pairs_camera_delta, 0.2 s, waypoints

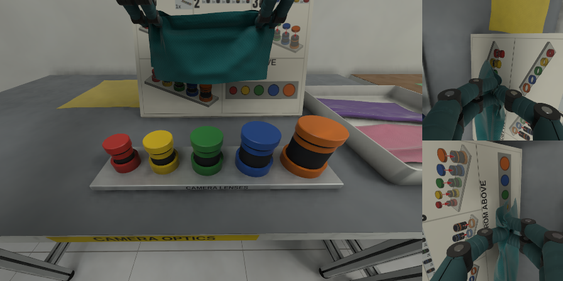R 92 -221 242, -1 41 91, 1 91 -41, 0, tips 0 10 140, 12 24 145, -12 23 145. L -100 -202 231, 0 42 91, -1 -91 42, 0, tips 0 12 144, 12 -2 145, -12 -1 145. Base. Head 0 40. Camera 196, 0 -77 -64

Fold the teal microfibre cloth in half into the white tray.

R: position x=+0 y=+0 z=+0 rotation rx=-0.2 ry=+0.0 rz=+0.0 thumb thumb_x=+0 thumb_y=+2 thumb_z=-1 index index_x=+0 index_y=-3 index_z=-1 middle middle_x=+0 middle_y=-3 middle_z=+0 | L: position x=-1 y=+0 z=+0 thumb thumb_x=+0 thumb_y=-11 thumb_z=-5 index index_x=+0 index_y=+7 index_z=-3 middle middle_x=+0 middle_y=+8 middle_z=-4 | base forward=-2 left=-36 turn_left=+0.1
